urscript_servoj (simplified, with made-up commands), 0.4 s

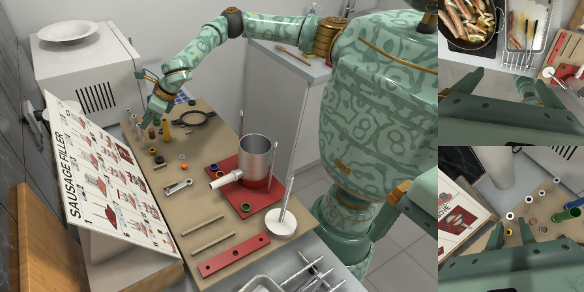R joints 97 57 -104 90 -144 77 51, 598 -418 180, 50 -29 -82, -50 -87 0, 32. L joints 137 46 -115 81 163 -128 77, 477 324 412, 0 0 -100, 0 -100 0, 110. Torso joints 417. Base. Camera 741 336 730, -35 -65 -67, -88 48 -1
right: servoj([1.6983, 0.9874, -1.8068, 1.5623, -2.5100, 1.3524, 0.8929])
right: rq_move(181)
left: servoj([2.3848, 0.8048, -2.0041, 1.4178, 2.8365, -2.2266, 1.3449])
left: rq_move(0)
set_torso([0.417])
set_base([0.000, 0.000, 0.0000])

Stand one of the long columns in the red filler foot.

right: servoj([1.6338, 0.9483, -1.7930, 1.4581, -2.4928, 1.2716, 0.8909])
set_base([0.000, 0.000, 0.0001])
